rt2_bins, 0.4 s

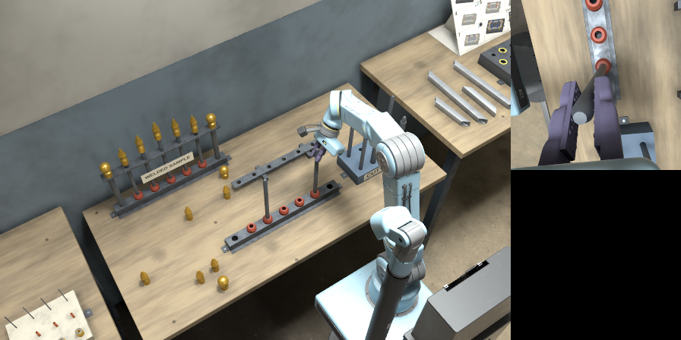R 475 18 257, -1 47 -88, 100 3 1, 13. Base. Camera -380 672 1562, 55 -28 -79, -52 -85 -6

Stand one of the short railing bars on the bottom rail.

0 129 128 110 127 130 128 255 128 128 128
